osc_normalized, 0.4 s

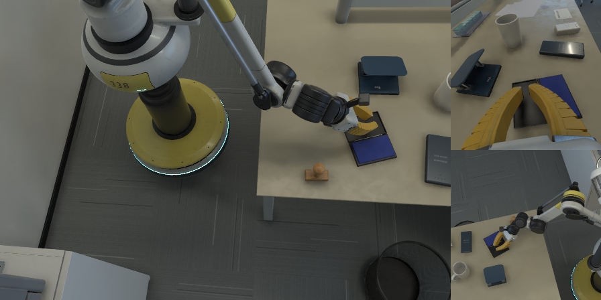R 248 699 41, -21 68 -71, 96 29 0, 14. Camera 752 439 1016, -38 -12 -92, -8 99 -10

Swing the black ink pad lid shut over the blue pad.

[-0.002, 0.000, -0.013, 0.000, 0.000, 0.000, 0.76]
